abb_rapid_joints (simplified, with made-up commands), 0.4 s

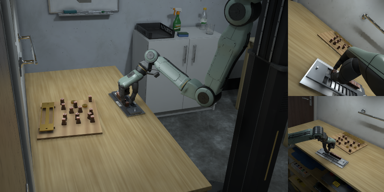R joints 53 8 107 34 -90 -51, 468 -299 43, 6 1 -100, 99 10 6, 4, tips 20 40 149, 21 72 151, 8 54 75, -13 51 67. Torso joints 623. Base. Camera 795 1110 774, -26 -86 -43, -96 26 4
MoveAbsJ [52.6,7.6,106.5,33.7,-90.2,-51.2], v10, fine, tool0;
g_MoveTo 4.5;
Set_thumb [19.7,39.7,149.3];
Set_index [21.1,72.2,151.1];
Set_middle [8.0,54.4,75.3];
Set_ring [-13.4,51.3,67.3];
Set_torso [623.1];
Set_base [0.0,0.0,0.0];

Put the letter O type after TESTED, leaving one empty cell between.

MoveAbsJ [52.2,8.1,108.3,33.1,-91.3,-48.9], v40, fine, tool0;
g_MoveTo 13.4;
Set_thumb [19.7,34.0,148.4];
Set_index [20.2,78.0,150.2];
Set_middle [8.0,53.4,80.4];
Set_ring [-13.4,49.3,73.3];
